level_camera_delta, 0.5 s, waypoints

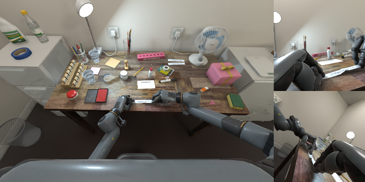R 112 609 349, -60 78 15, -76 -62 19, 0, tips 16 41 125, 24 50 125, 6 51 126, -13 42 60. L -30 626 360, 62 64 45, 4 55 -84, 0, tips 24 -44 81, 23 -46 124, 6 -44 75, -13 -40 67. Base. Head 0 55. Camera 633, 0 82 58, 100 0 0

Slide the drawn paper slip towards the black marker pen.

R503501499500500500500t502514496i500495498m500493497r500501497 L498509497499500501500t500500499i499514494m500500500r500500500 B500500500
